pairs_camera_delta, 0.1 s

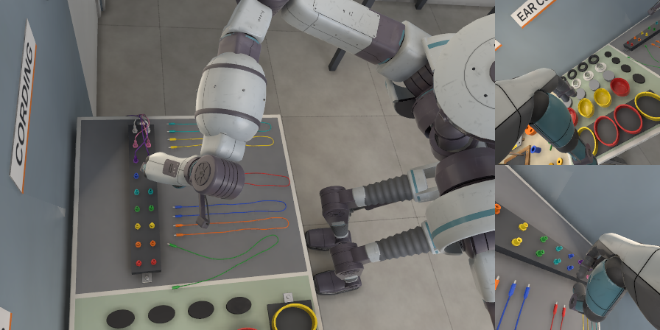R -196 20 1096, -9 4 99, -95 -31 -8, 1, tips 24 43 133, 27 74 135, 9 54 93. L 217 433 758, -19 45 87, 98 -1 22, 119, tips 21 14 152, 30 -130 154, 6 -130 154. Base. Camera 1068, 19 -45 -87

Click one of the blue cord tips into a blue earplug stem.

R: position x=+15 y=+17 z=-1 rotation rx=-15.7 ry=+1.2 rz=+13.2 thumb thumb_x=+0 thumb_y=+0 thumb_z=+0 index index_x=+0 index_y=+0 index_z=+0 middle middle_x=+0 middle_y=+0 middle_z=+0 | L: position x=+0 y=+0 z=+0 | base forward=+0 left=+0 turn_left=+0.0
